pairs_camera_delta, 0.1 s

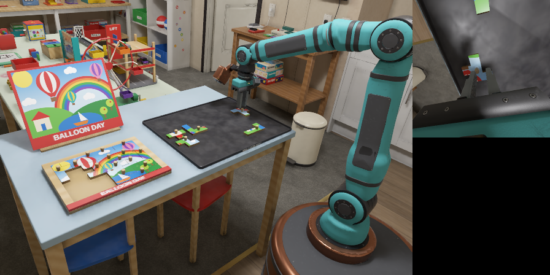R 159 -150 1435, -7 86 50, -76 28 -59, 22. Camera 1422, 6 -86 -50

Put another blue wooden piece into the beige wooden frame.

position x=+7 y=-1 z=+9 rotation rx=+0.2 ry=+1.1 rz=+0.2
